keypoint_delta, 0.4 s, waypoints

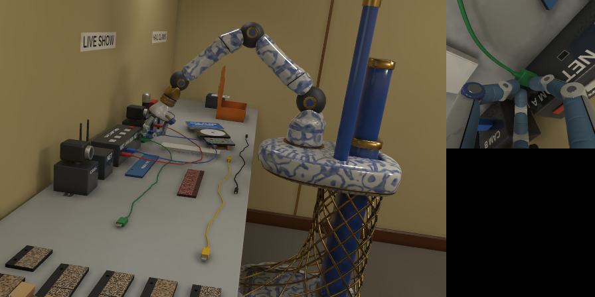R -247 455 1688, -42 91 -3, -90 -42 -11, 11, tips 0 -10 142, 16 13 145, -9 6 147. Base. Camera 508, 3 27 96, 99 -12 0

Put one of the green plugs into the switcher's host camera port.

R495501498510506502486494499t500526484i515494505m501499500 B500500500
